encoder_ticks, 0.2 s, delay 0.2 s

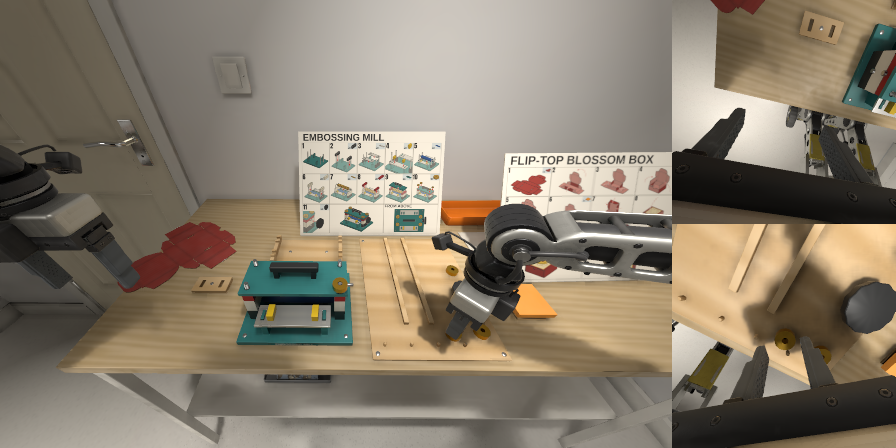R joints 95 62 -106 127 -95 79 23, 342 -225 49, 0 0 -100, 69 -72 0, 38. L joints 105 81 -85 123 102 -105 44, 328 335 191, 0 0 -100, 1 -100 0, 87. Torso joints 355. Base. Head 0 37. Camera 127 0 437, 80 0 -61, 0 -100 0
3128,2748,844,3498,963,2951,2304,38,3239,2970,1077,3448,3214,859,2549,87,355,0,0,2048,2047,2472

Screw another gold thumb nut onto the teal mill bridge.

3124,2756,841,3497,958,2946,2285,38,3239,2969,1077,3448,3214,858,2550,87,355,0,0,2048,2046,2472
